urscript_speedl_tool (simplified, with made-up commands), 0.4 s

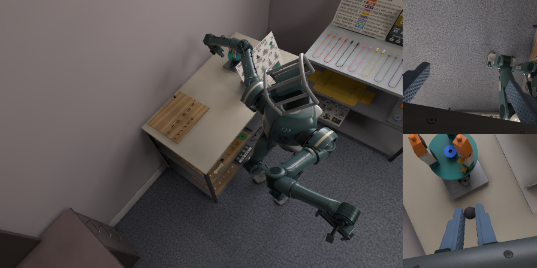R -55 1341 1460, 36 90 24, 59 -2 -81, 16. L 353 1151 201, 0 100 0, -62 0 78, 110. Base. Camera 1548, -13 85 50, 99 15 0

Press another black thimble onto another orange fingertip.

right: speedl(in_tool([0.223, 0.012, 0.060, -0.22, 0.13, 0.51]), a=5)
right: rq_move(240)
left: speedl(in_tool([0.000, 0.000, 0.000, 0.00, 0.00, 0.00]), a=5)
left: rq_move(0)
set_base([0.000, 0.000, 0.000])
